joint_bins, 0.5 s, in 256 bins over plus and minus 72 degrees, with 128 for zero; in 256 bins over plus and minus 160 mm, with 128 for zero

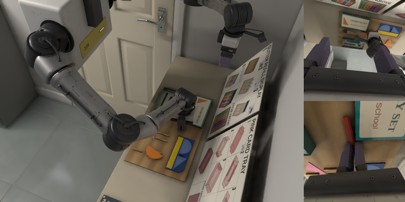R joints 63 20 -92 88 64 -78 -27, 493 -48 23, 0 -1 -100, 99 13 0, 7. L joints 88 19 -73 76 84 -105 56, 606 84 350, 0 0 -100, 0 -100 0, 94. Torso joints 404. Base. Camera 663 -805 1048, -25 61 -75, 93 37 -1

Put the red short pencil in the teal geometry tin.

131 129 130 137 130 121 136 15 128 128 128 128 128 128 128 255 128 128 128 128
